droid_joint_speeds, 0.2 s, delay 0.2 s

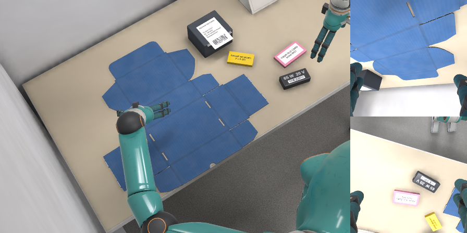R joints -12 107 36 116 -72 89 122, 349 -414 1009, 0 0 -100, 0 100 0, 126, tips 0 -75 146, 12 74 147, -12 74 147. L joints 89 48 -64 70 -87 53 80, 684 84 938, 38 -49 -78, 75 66 -6, 126, tips 0 75 145, 12 -74 147, -12 -74 147. Torso joints 450. Base. Camera 32 544 2315, 36 -32 -88, -77 -63 -9

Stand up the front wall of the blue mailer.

[0.01, -0.01, 0.01, 0.00, 0.00, 0.01, 0.00, 0.00, 0.000, 0.000, 0.000, 0.000, 0.000, 0.000, 0.000, 0.000, 0.000, -0.20, 0.01, 0.22, -0.14, -0.16, 0.07, 0.29, 0.00, 0.000, 0.000, 0.000, 0.000, 0.000, 0.000, 0.000, 0.000, 0.000, -0.001, 0.000, 0.000, 0.00]
